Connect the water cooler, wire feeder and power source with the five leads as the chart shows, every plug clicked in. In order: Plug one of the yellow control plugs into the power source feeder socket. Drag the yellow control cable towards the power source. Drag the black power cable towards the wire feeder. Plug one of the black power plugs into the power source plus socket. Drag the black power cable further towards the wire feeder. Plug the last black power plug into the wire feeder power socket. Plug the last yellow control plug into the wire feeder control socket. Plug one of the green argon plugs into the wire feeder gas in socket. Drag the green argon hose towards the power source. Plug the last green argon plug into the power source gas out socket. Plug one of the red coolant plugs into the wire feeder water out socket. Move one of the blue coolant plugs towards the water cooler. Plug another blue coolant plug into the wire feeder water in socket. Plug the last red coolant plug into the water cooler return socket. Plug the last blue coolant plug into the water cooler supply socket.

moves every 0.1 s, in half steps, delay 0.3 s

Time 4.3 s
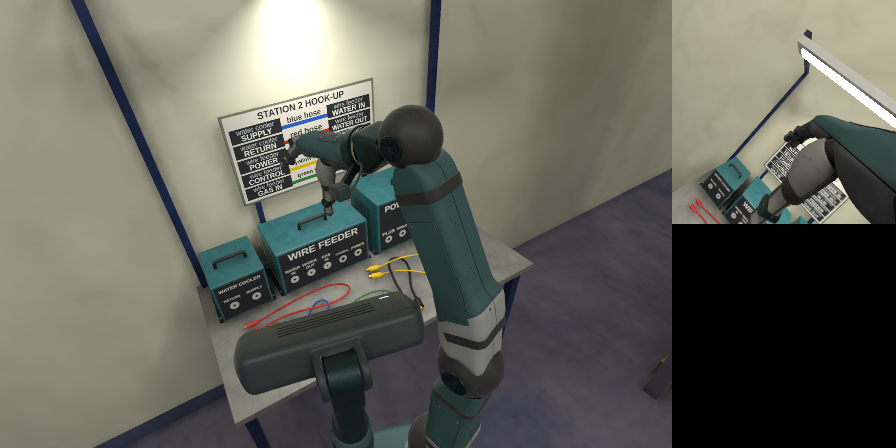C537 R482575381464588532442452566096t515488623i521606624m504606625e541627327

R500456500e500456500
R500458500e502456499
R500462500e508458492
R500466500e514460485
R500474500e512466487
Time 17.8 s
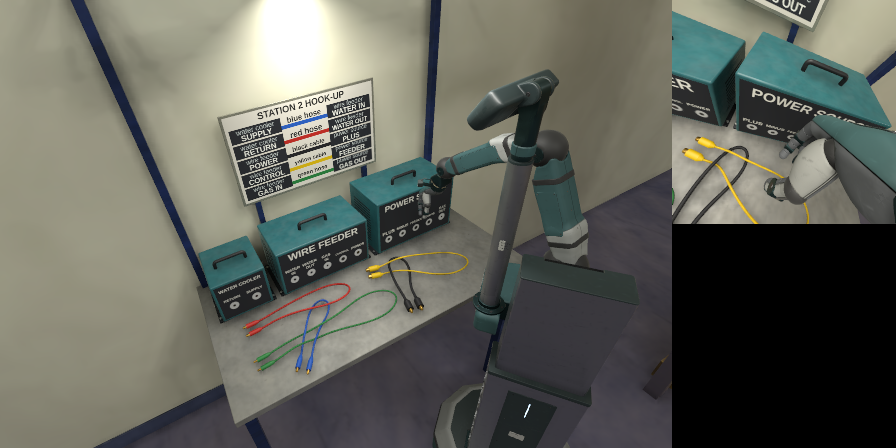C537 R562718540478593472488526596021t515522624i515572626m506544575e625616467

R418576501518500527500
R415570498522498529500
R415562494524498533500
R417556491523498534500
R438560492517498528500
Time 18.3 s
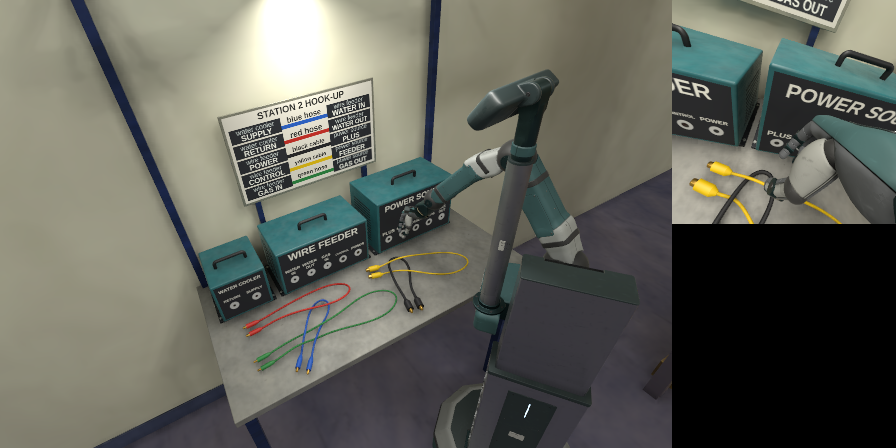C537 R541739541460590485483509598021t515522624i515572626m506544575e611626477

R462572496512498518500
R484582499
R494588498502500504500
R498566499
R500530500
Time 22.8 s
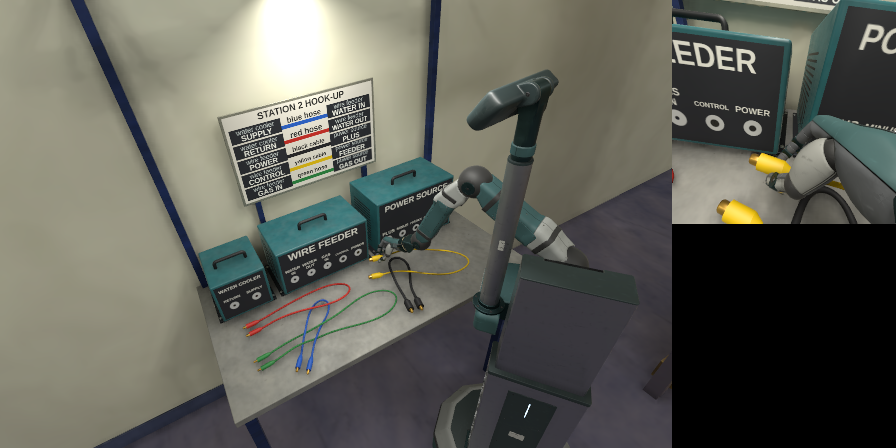C537 R522764538443582493478493597010t516529624i515562625m506545563e593648486

R544444524478526507500t502518495i503483494
R553450525477528509500
R554466524477530509500
R555480525478530507500t501516495i502484495
R557490523478530507500i502485495
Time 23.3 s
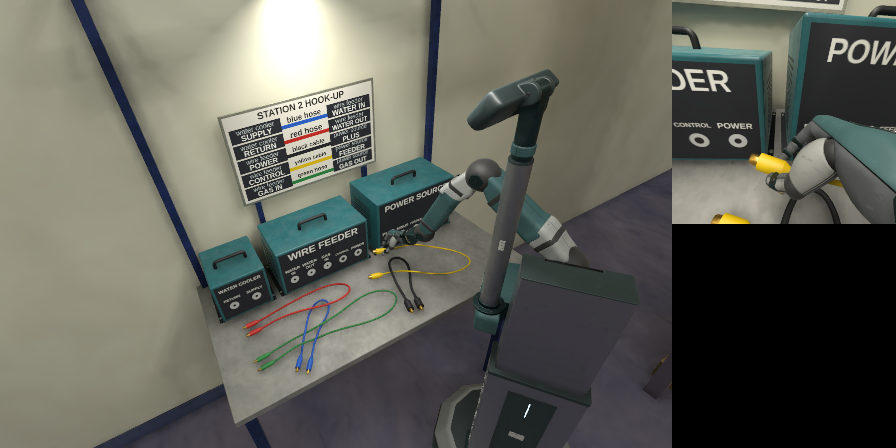C537 R529754542438578492494505600010t516529624i515562625m506545563e599640485

R559498523480530508500
R558504522480530508500
R558506522480530508500
R559506523480532508500
R559506520480532508500
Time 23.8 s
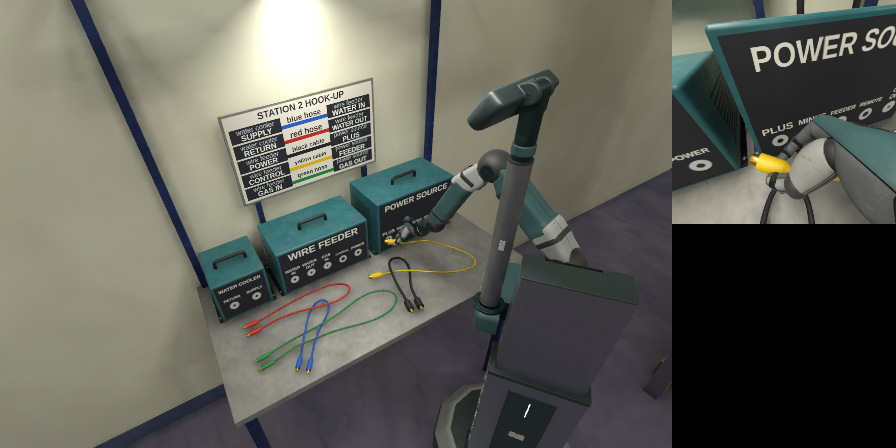C537 R543752548430571495519525595009t516529624i515562626m506545562e606635486

R559508520480532508500
R559506520483532508500
R559506520483532508500
R558506522483532508500
R556506520483532508500
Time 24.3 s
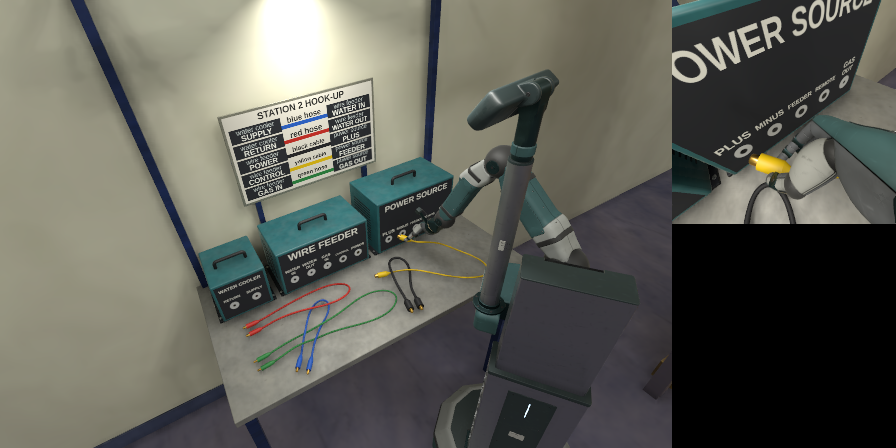C537 R557753553425566504542543580009t516529624i515562626m506545562e612634488

R556506520484534509500
R556508520484534509500
R553510521484532509500
R543514526483532508500
R528520533483532508500
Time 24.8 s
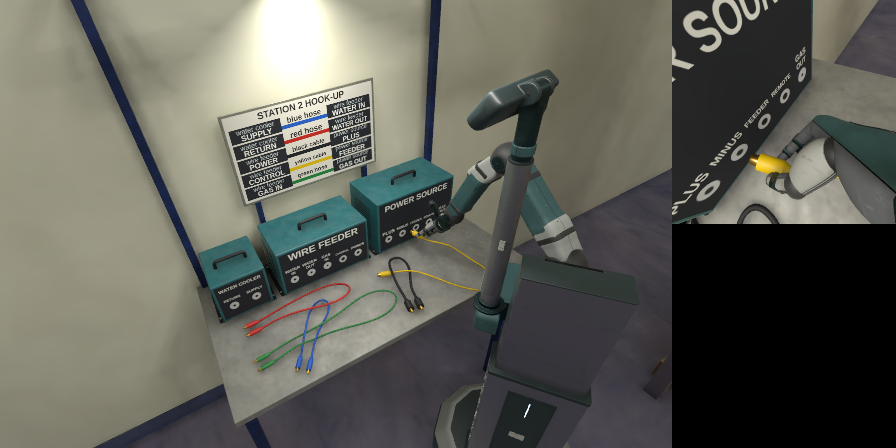C537 R571755559423561518558557557009t516529624i515562626m506545562e617633491

R513524538486528507500
R496530538488522507500
R489524531492516504500
R494512516496508502500t502517495i503483494
Rt502516495i503484494
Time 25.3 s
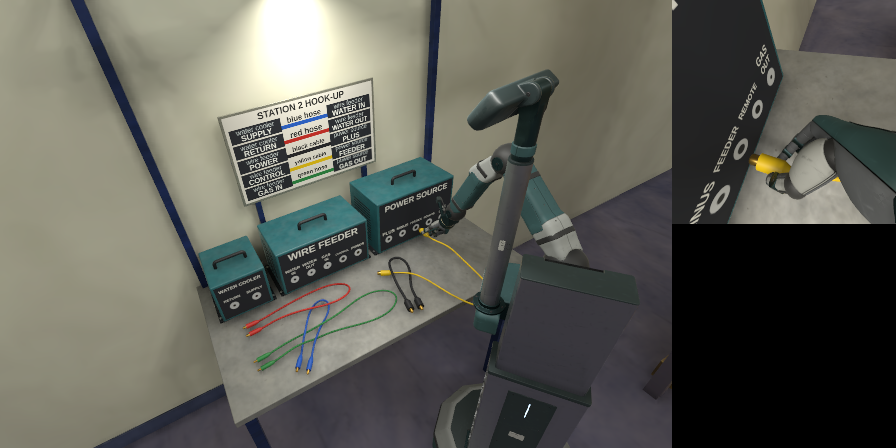C537 R576760568425559529566568533009t516529624i515562626m506545562e618638496

R503498499
hold
Ri502485495
R499502502
R497504505
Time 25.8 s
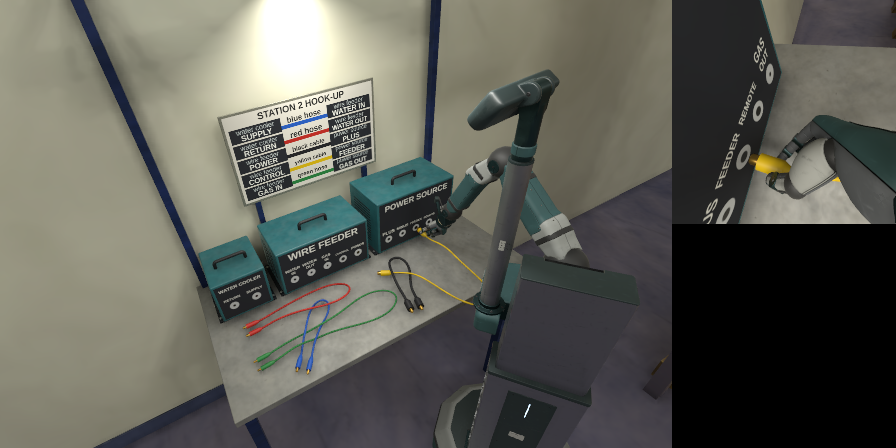C537 R575762570425558531566569529009t516529624i516562625m506545562e617640498

R496504509
R496502509
R496500509
R494498508
R493498510
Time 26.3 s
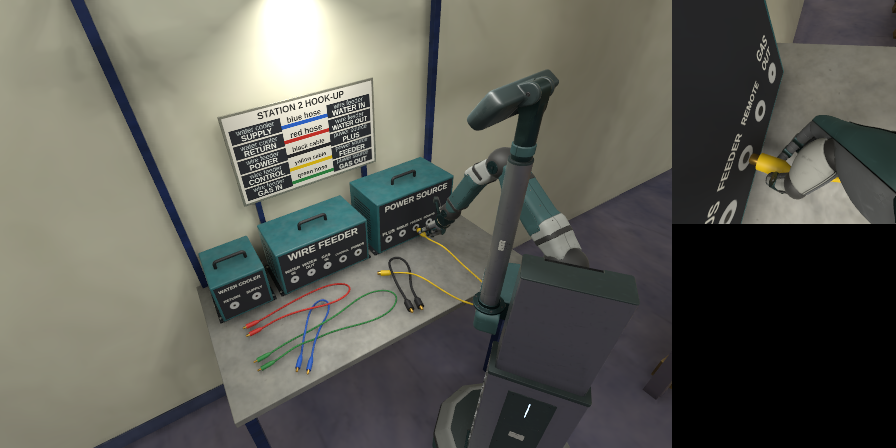C537 R575763571425559531566569529009t516529624i515562625m506545562e617641498

R494500513
R496500509
Ri503484495
Rt503520494i503480493
Rt504523492i504477491
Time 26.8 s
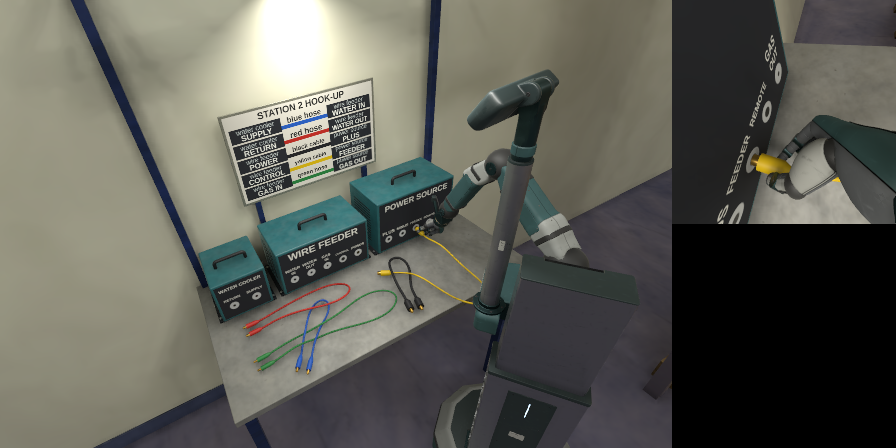C537 R573763574425559530566569529009t515529624i515562625m506545562e616643499

R498498503500500500500t504528489i505472488
R498496506495498497500t505531487i506469485
R496490509489494491500t506533485i507467483
R493490514489492491500
R489492517
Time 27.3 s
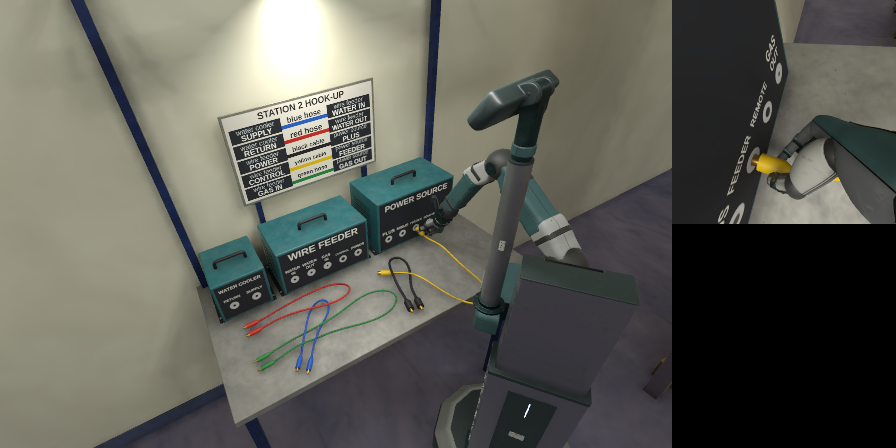C537 R573763574425560529566569529008t515530624i516562625m506545562e616643499

R489494517
R485494519
R484494521
R485494519
R488494514t504530487i507465483
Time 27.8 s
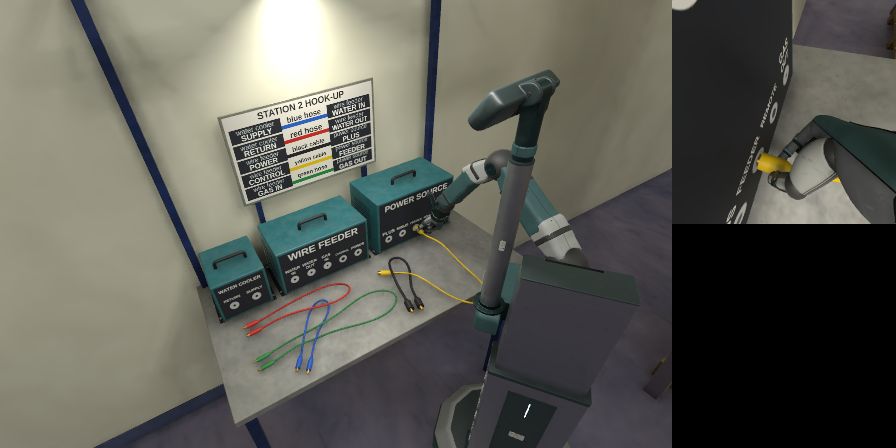C537 R572762575427565523569568527007t515532623i515564625m506545562e616644500

hold
hold
hold
R492496504
R498498496
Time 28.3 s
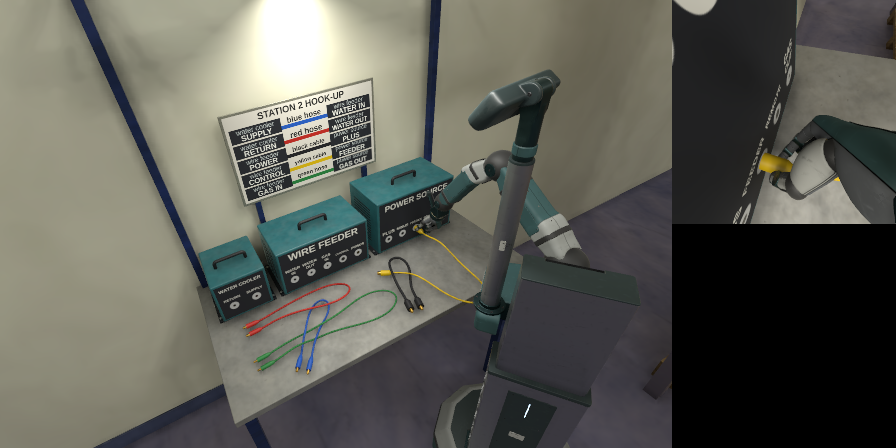C537 R572761576427565523569568527007t513533623i515564626m506545562e616644500

R499498494
R500498493
R500498493
R501498496
hold
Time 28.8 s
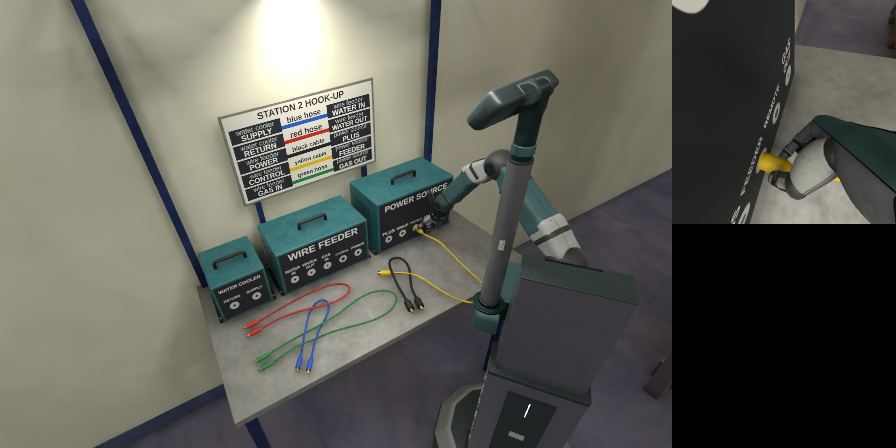C537 R572761576427564524568568527007t515532623i515564626m506545562e616643500

hold
Rt501516495i503481494
Rt500501500i500499500
R501498496t500498500i500502500
Rt500496500i500504500
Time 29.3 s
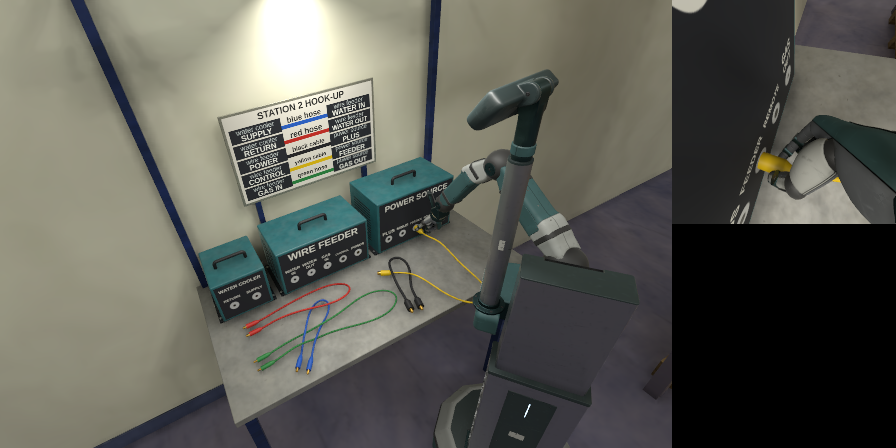C537 R572761576427564524568568528008t516532623i515564626m506545562e616643500

Rt500490500i500508499m500500502
R501500498i500508499m500499506
Ri500505500
Rt500497501i500501500m500500506
R507490497i500499500m500500506
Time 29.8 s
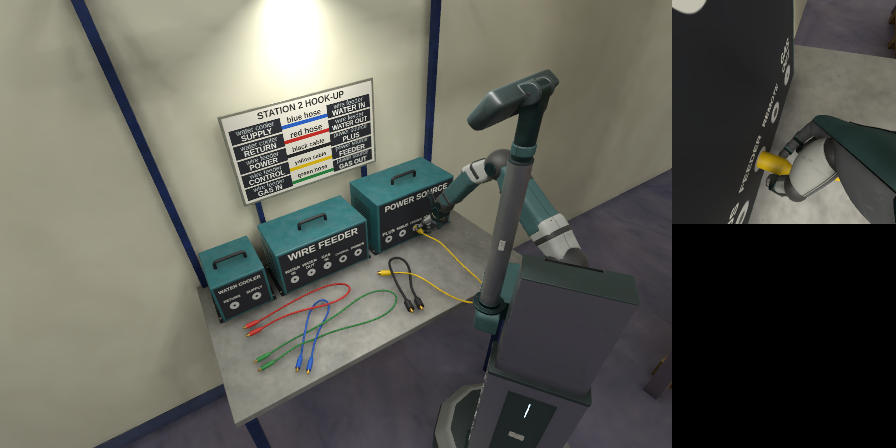C537 R572761575427564524568568528020t515523624i515572625m506545565e616643500

R519474493500502500500
R528456483i500499500m500499504
R532442471m500500502
R522444457506494499500m500500501
R503458445511482498500
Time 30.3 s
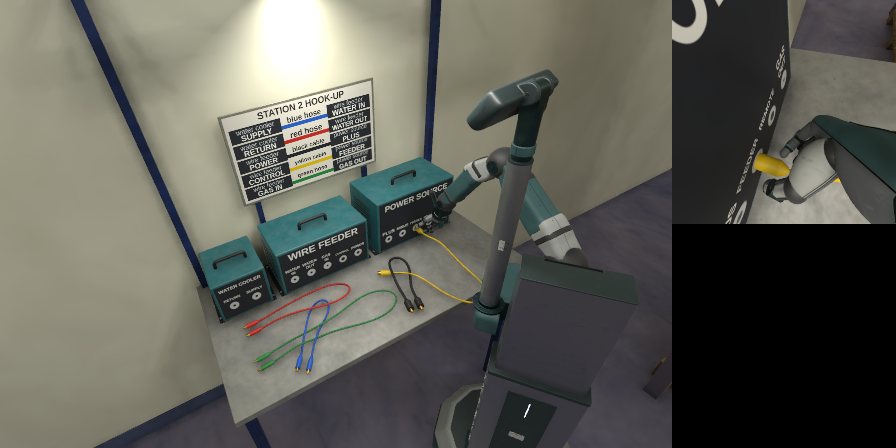C537 R575757574427564524569568527023t515520625i515573625m506544573e618639497

R487476443515474496500
R477492448518470495500
R471502454518468495500
R468506457518470495500
R468506457519470496500
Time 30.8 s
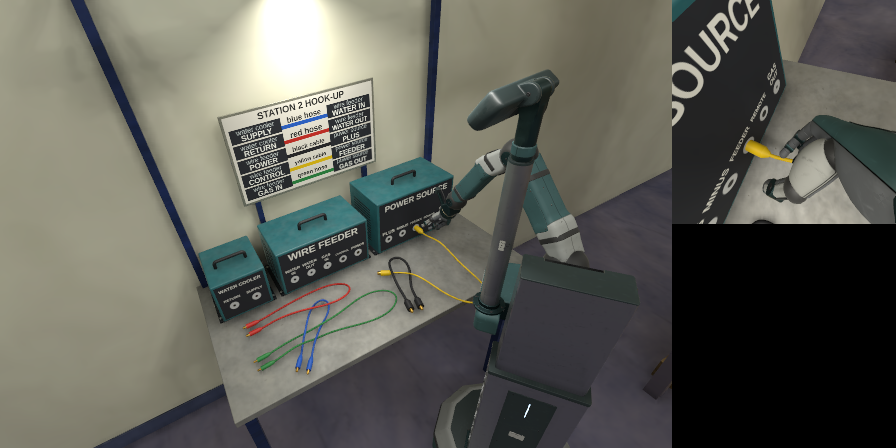C537 R576747561425563519564562545023t515520625i515573625m506544574e621628487

R469506456519470496500
R469504456521470494500
R468504455521470494500
R468506455521470494500
R468506457521470494500
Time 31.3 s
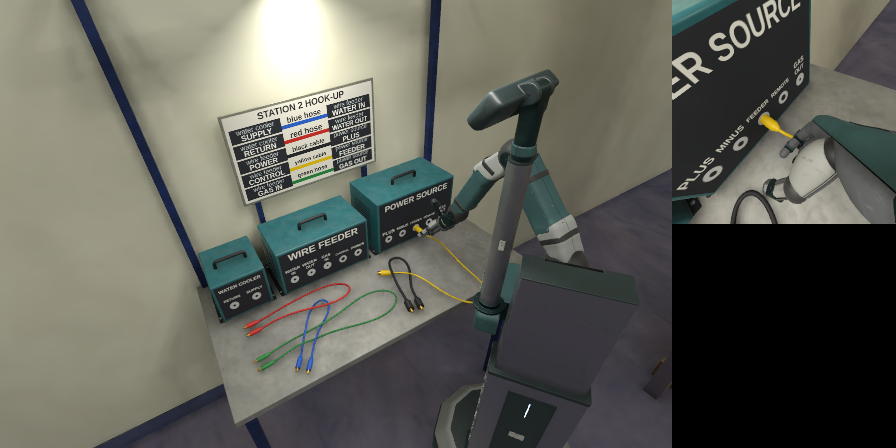C537 R568749549424564509551550571023t515520625i515573625m506544574e618627484

R468506457522472496500
R468504455522472496500
R468504455522472496500
R468506455522472496500
R468516455522472496500
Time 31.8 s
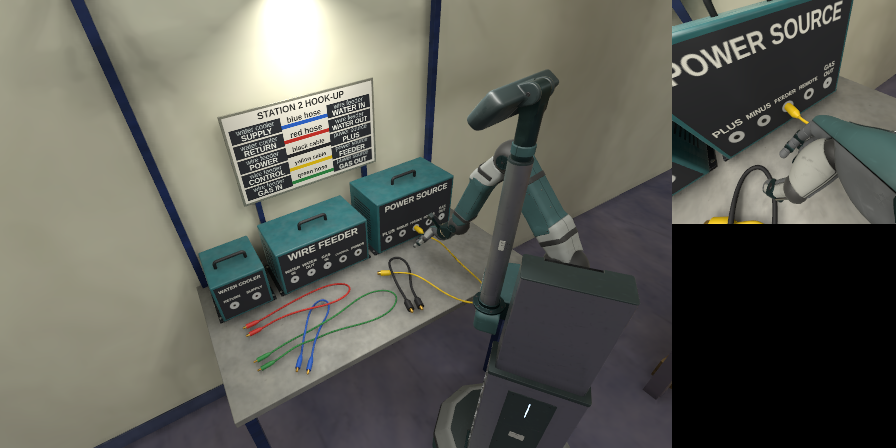C537 R561750538426567502531532590023t515520625i515573625m506544574e614628482

R468526457523472494500
R474546463518478495500
R484568477511488498500
R492564490504496501500
R498536496
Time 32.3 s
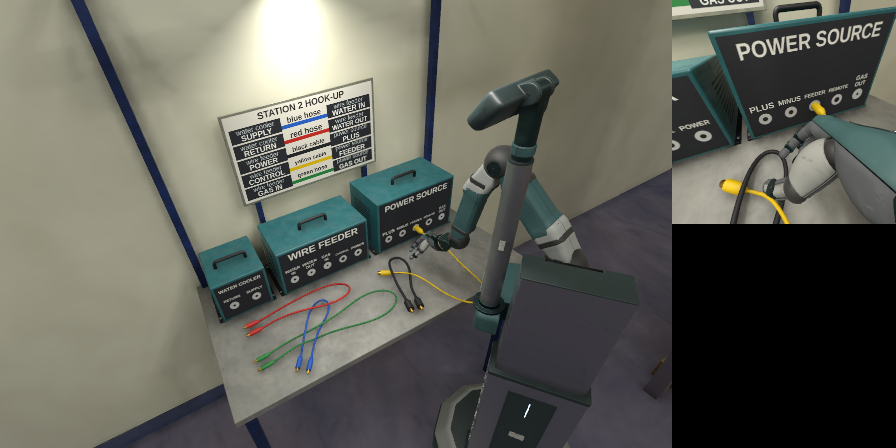C537 R554756527429570498509512599023t515520625i515573625m506544574e606633483

hold
R501498498500500500500
hold
R486508503500498500500t500506500i500495500
R462522503500494500500
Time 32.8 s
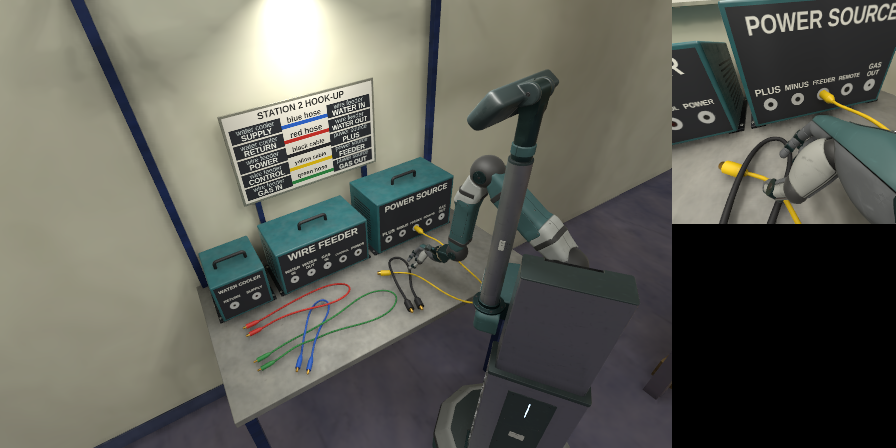C537 R553764526429570498507510599023t515520625i515573625m506544574e601640487

R450534503500492500500t500506500i500495500
R455538503500494500500t500504499i500496499
R472538503500496500500t501514496i502486496m500500498
R487536501t500505499i500495499m500500499
R498528499t500512497i501489497m500500497
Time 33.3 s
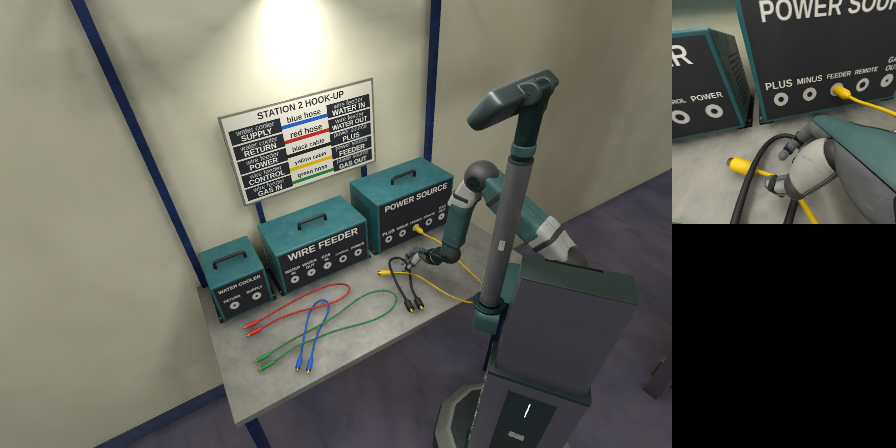C537 R544771527429570494502511599014t516527625i515568625m506544574e596647488

Rt499494502i499507502m500500501
R503504499t499493502m500500502
R502500501m500500502
Ri499503501
Rt500506500i499497500
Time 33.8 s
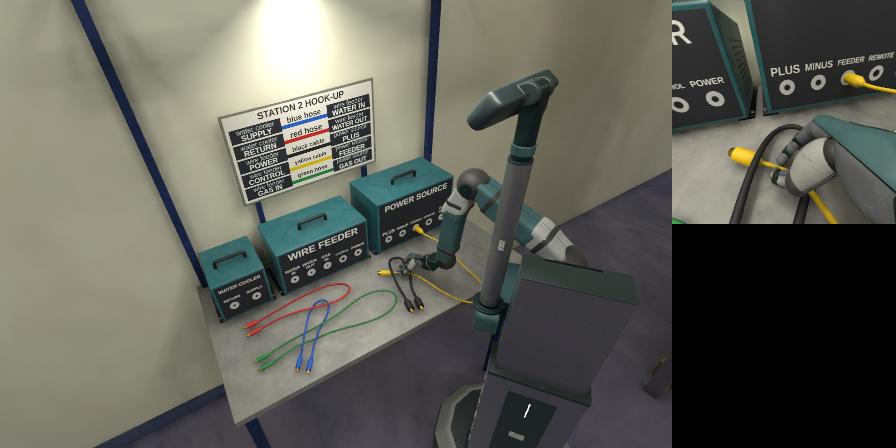C537 R543776526429570494502510599007t515532624i516563624m506544573e593652490

hold
Ri500495500
Rt500505500i500496500
Rt500504500i500496500
Rt500504500i501495500
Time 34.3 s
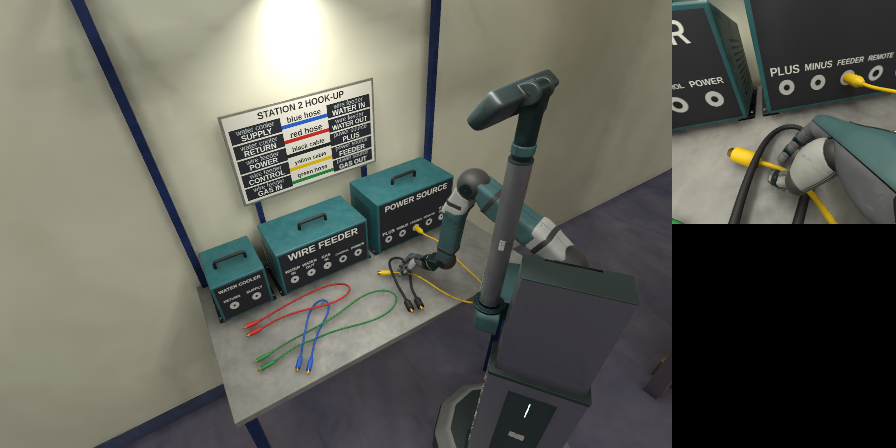C537 R543776527429570494502510599004t515534624i515563625m506543574e593652490

Rt500504500
Rt500504500i501495500
Rt500505500i500495500
Rt500506500i500495500
Rt500507499i501493499
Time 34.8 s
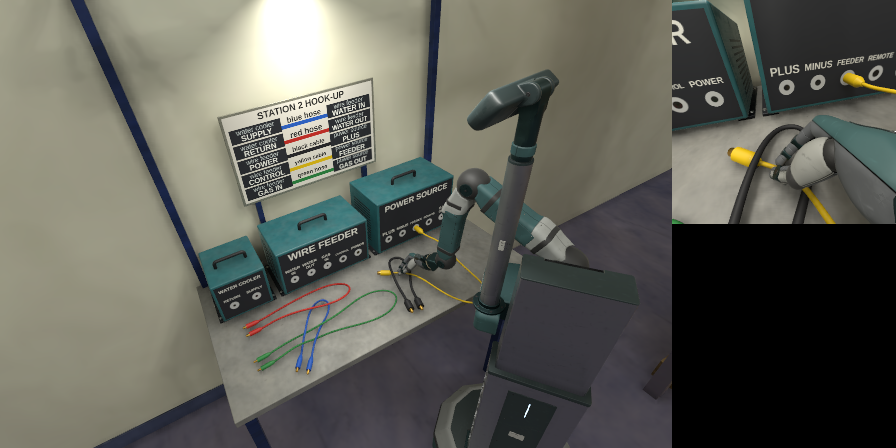C537 R543776527429570494502510599000t515539625i516557626m506543574e593652490

Rt500507499i501492498
Rt500505499i501495499
Rt501512496i502488496m500500499
Rt502522492i504478492m500500497
Rt503527489i505473488
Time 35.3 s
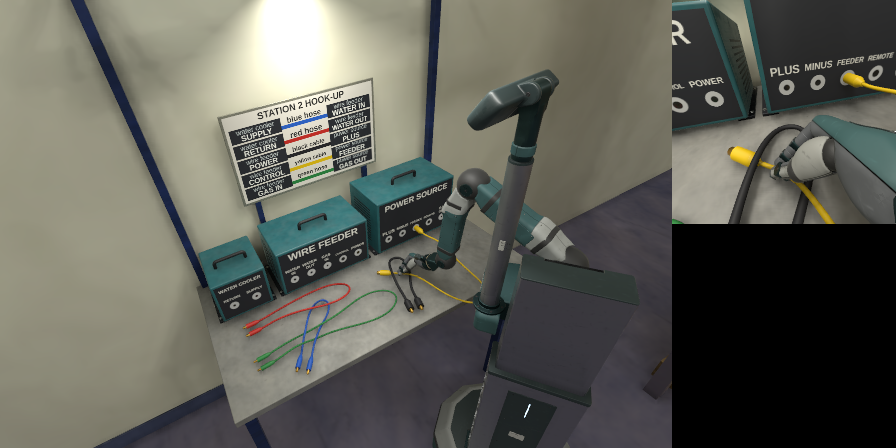C537 R543776527429570494502510599000t515540626i516555627m506543574e593652490

Rm500500497
Rm500500497
Rm500500497
Rm500500497
Rm500500497
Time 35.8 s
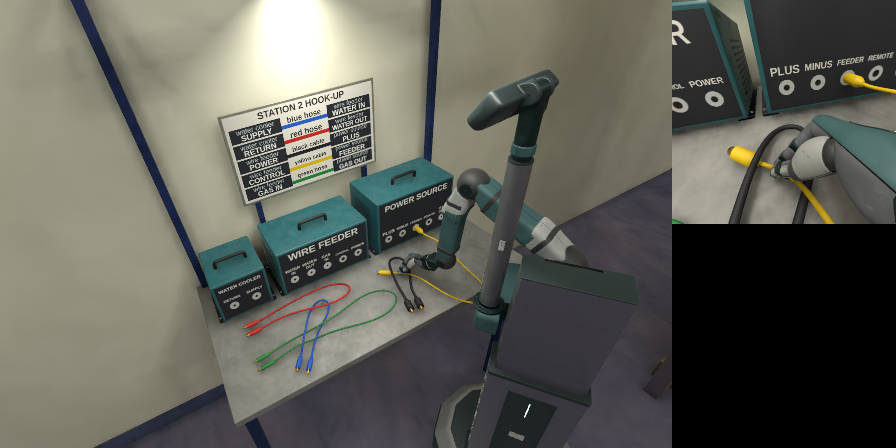C537 R543776527429570494502510599000t515542626i516553626m506544570e593652490

Rm500500497
R508494498504498501500m500500497
R524486497510496499500m500500497
R538478494517496499500m500501498
R544474496522494500500
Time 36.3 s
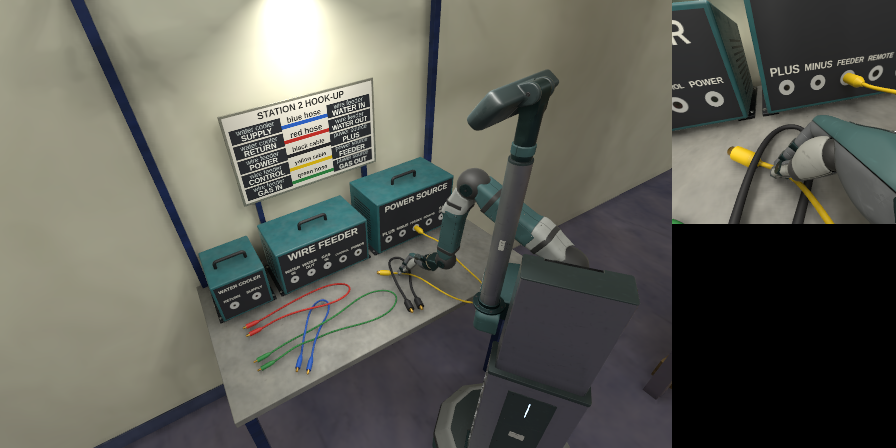C537 R543776527429570494501509600000t515542626i516553626m506544565e593652490

R547474495527494499500m500501499
R553476497533494498500
R557478497535496497500
R557480497537496498500t502526490
R553484499539498499500
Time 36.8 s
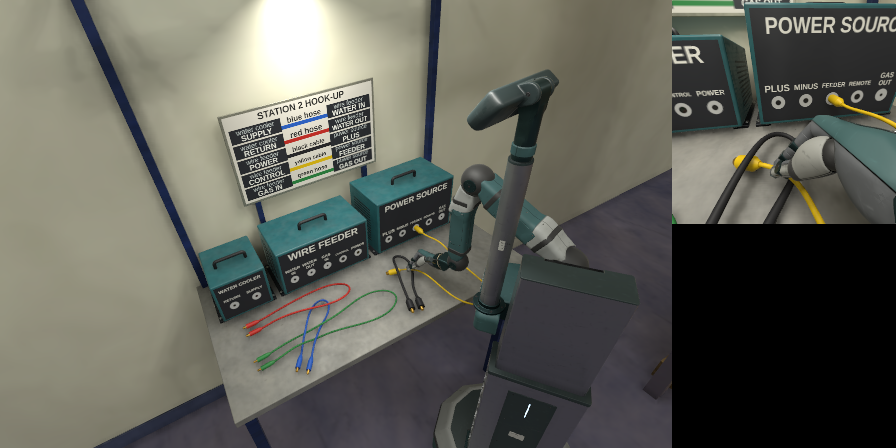C537 R555770526430571506497488599000t515542626i516553626m506545563e597650492

R540494505532500499500
R518500505
hold
hold
hold
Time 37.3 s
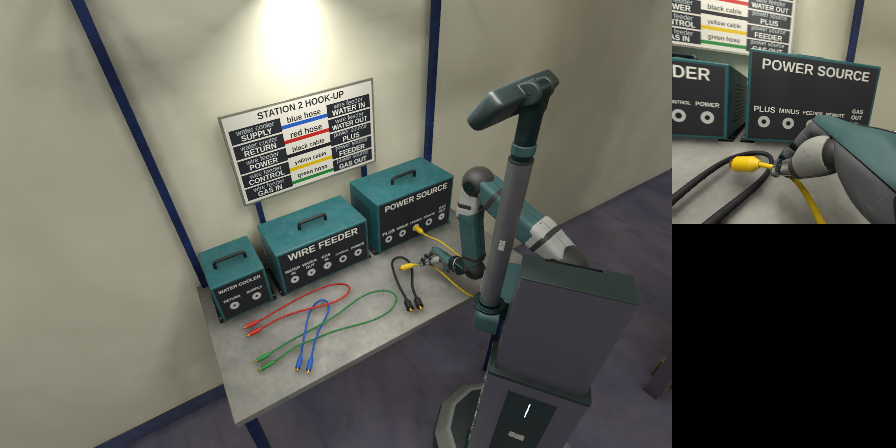C537 R566767527431568524495462592000t515543626i516553626m506545563e599656498

hold
hold
hold
hold
R514500512489506495500
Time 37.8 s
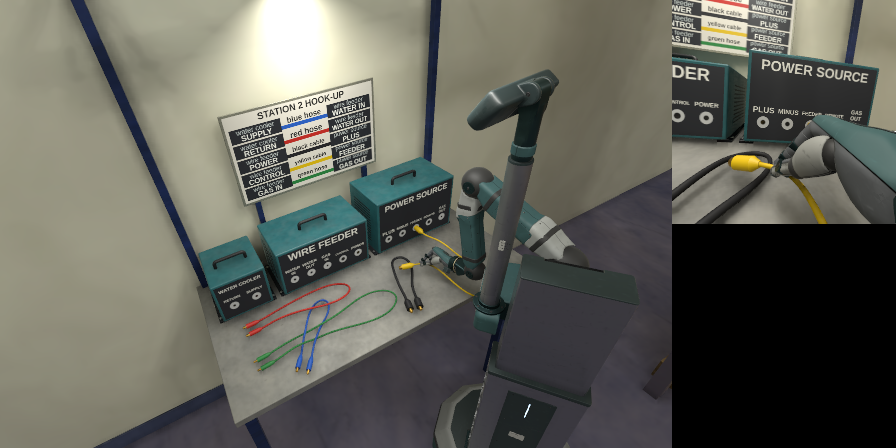C537 R566767527431568524495462592000t515543626i516553626m506545563e599656498

R528502523477510487500
R536500529472512484500
R538502530472512484500
R537502532471514486500
R537504532471514486500
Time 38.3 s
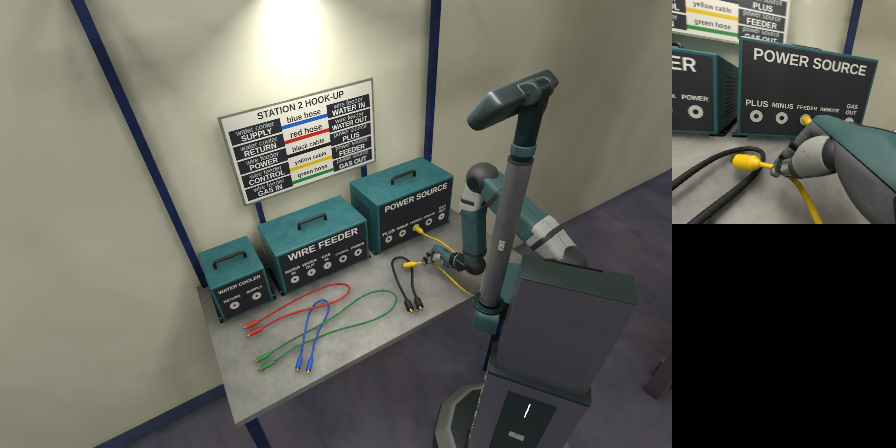C537 R571768531437575519498474597000t515543626i516553626m506545563e604649498

R534512528474510485500
R528522523481504485500
R521532519488500485500
R514534514493496488500
R509522508
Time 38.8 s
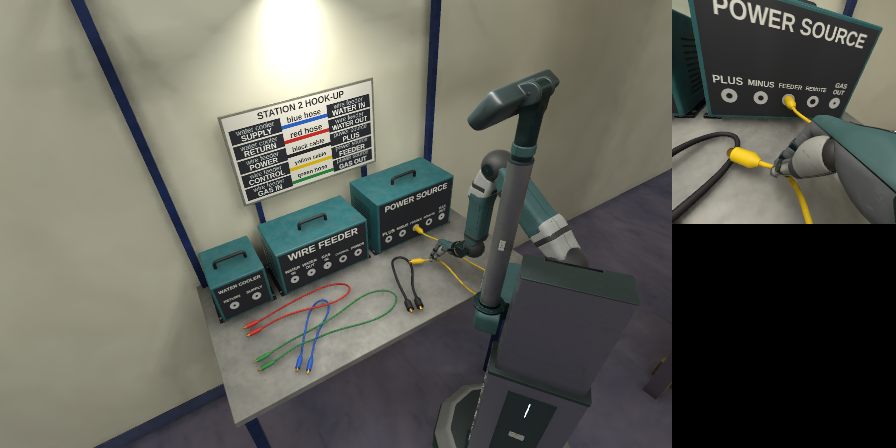C537 R579771538449586506506496600000t515543626i516553626m506545563e613641496

R505508503499498497500
hold
hold
R500500500500500500500
hold
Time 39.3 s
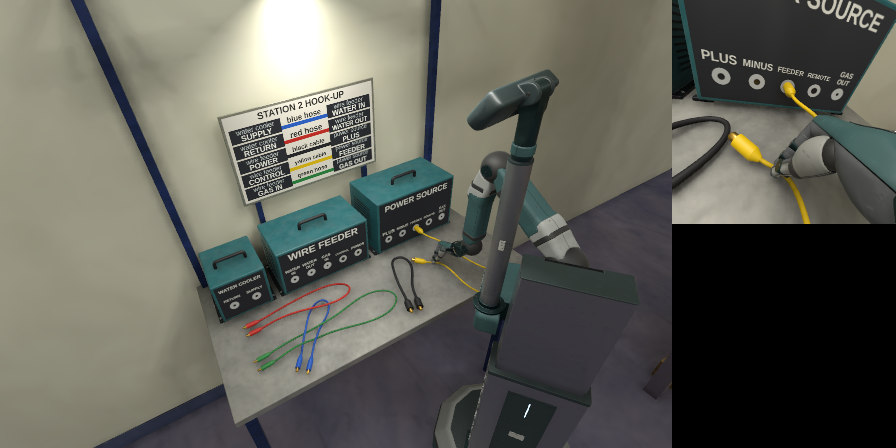C537 R581776539454589503504499600000t515543626i516553626m506545563e613644499

Rt502524490i504477489
Rt501512495i502488495m500499503
Rt500493499i499505499m500499506
Rt499483499i498515499m500498509
Rt500482498i499517499m500500505
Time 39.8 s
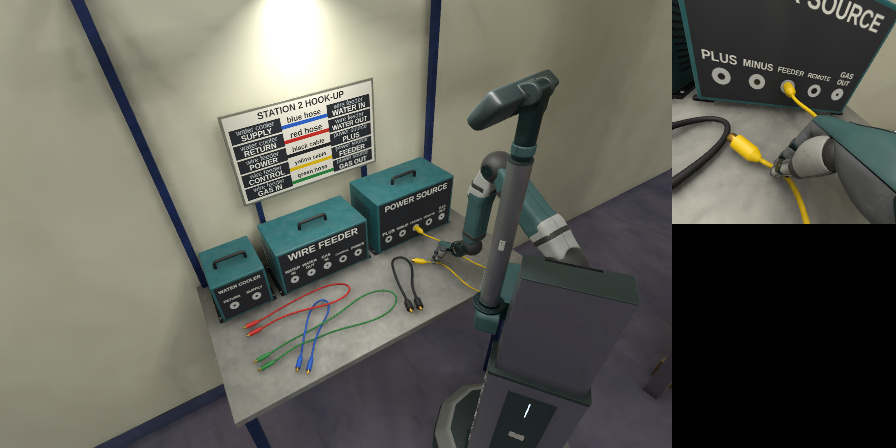C537 R581776539454589503504499600000t516542626i517554626m506545563e613644499

Rm500500502
Rt500494499i500505500m500500502
Rt500499500m500500502
Rt500501501m500500502
Rm500500502
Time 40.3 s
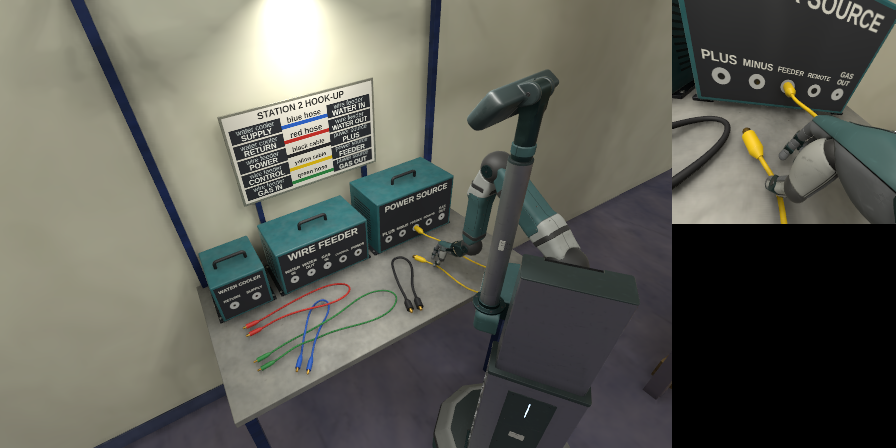C537 R581776539454589503504499600018t515524624i515570625m507543571e613644499

R500494500i500499500
R501474498
R497452493
R491440482500496500500
R483438472500492500500
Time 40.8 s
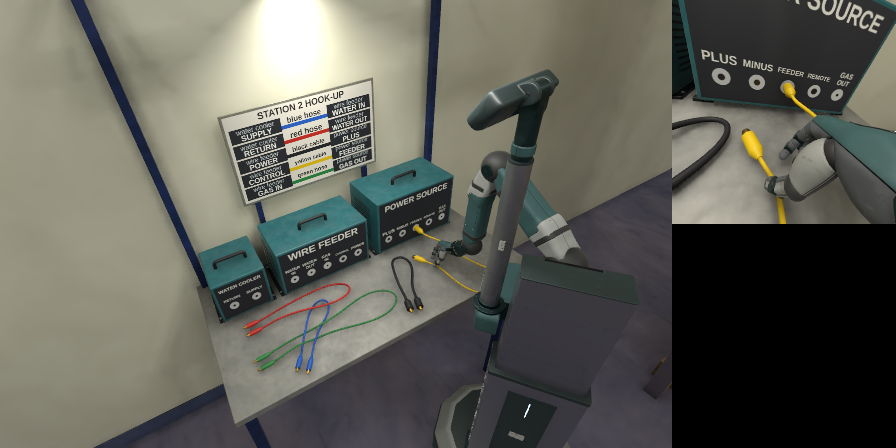C537 R581774539454589503504499600017t515524625i515570625m507543574e613642497

R478438464500492500500
R480446465500492500500
R488468478
hold
hold
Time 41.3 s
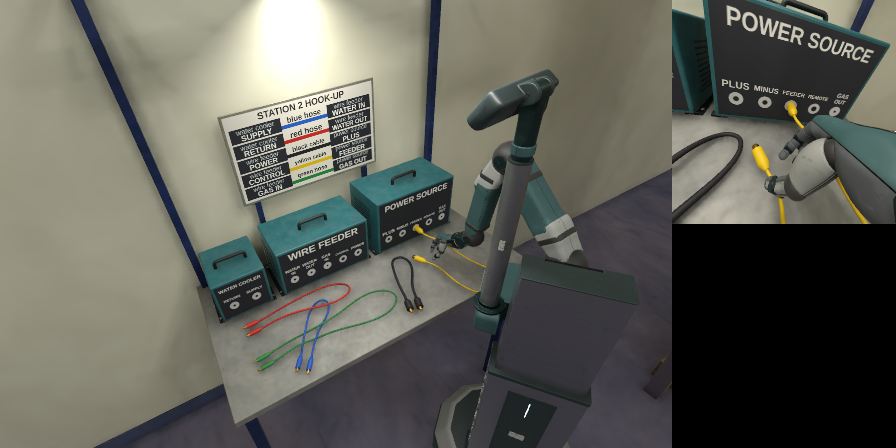C537 R578758533454589501499498600017t515525625i515569625m507543574e617629485

R497500501
R495498497499496497500t500495500i500504500
R485496490502484489500
R475496483507474483500
R470494480509468479500
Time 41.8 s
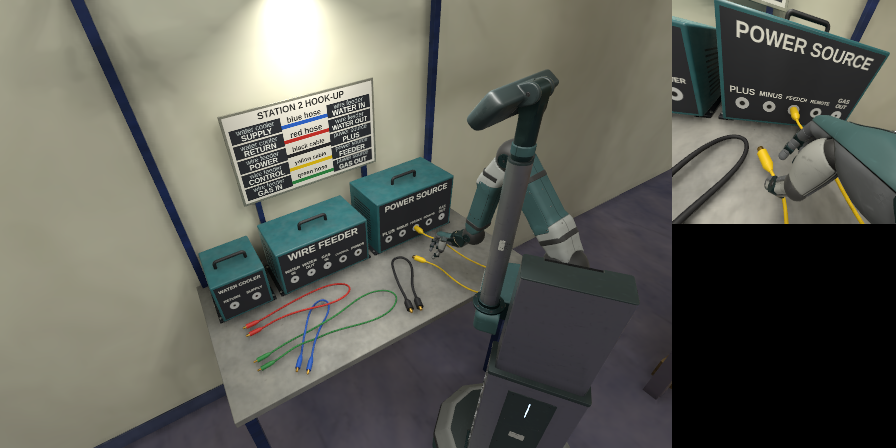C537 R577757531455589500497499600018t515524625i515570625m507543574e617627483

R468494479509466479500
R468494479509468479500
R467494478508468481500
R467494478508468481500
R468494476508466481500
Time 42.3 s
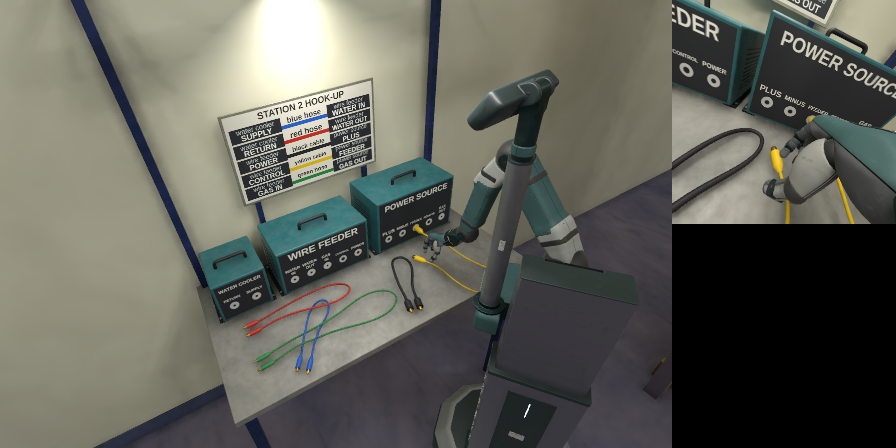C537 R570756527471596497470494595024t515520625i515573625m507543574e615625479

R468494476509466482500
R469496477509466482500
R469496477509466482500
R468496476509466482500
R468496476509466482500
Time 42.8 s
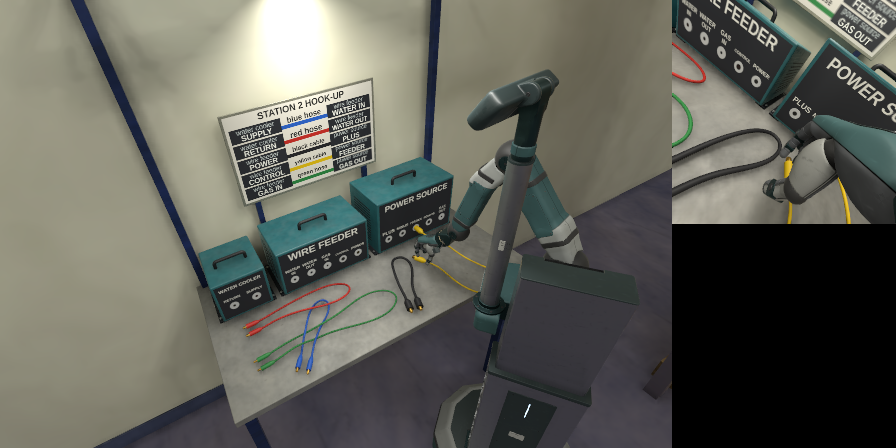C537 R563755521489599499442494581024t515520625i515573625m507543574e612624475

R469496477510466485500
R469496477510466485500
R471496476510466485500
R469496475510466485500
R471496476510466485500
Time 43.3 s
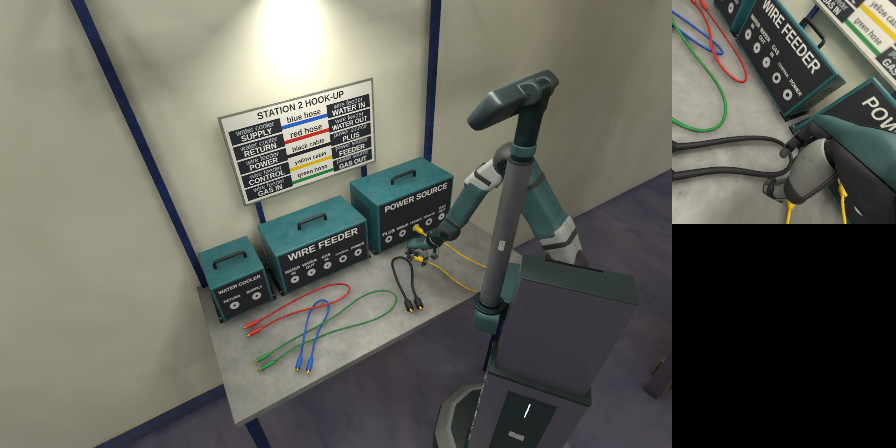C537 R556754516503600507420499559024t515520625i515573625m507543574e610624471

R472496474510466485500
R471496476510466485500
R471496476512464486500
R472498474512464486500
R472498474512466486500
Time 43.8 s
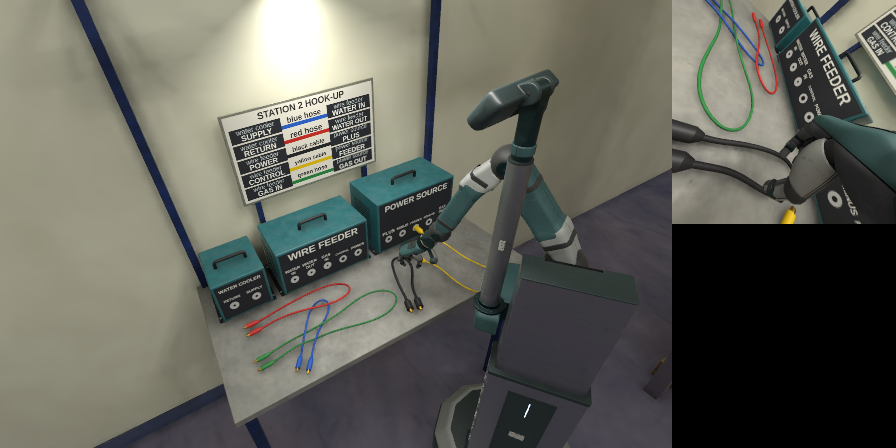C537 R549753510513597520406506532024t515520625i515573625m507543574e607624467

R472502474509466487500
R471508476511466488500
R474522478511468488500
R482552483507478493500
R491566489503488495500
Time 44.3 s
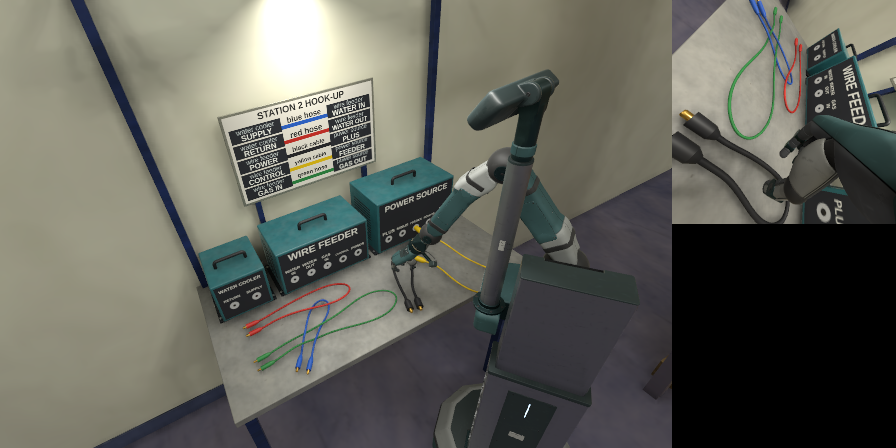C537 R542753505516593534401517502024t515520625i515573625m507543574e603625465

R496546495501494498500
hold
R499500497
hold
R502504494t500507500i500496500
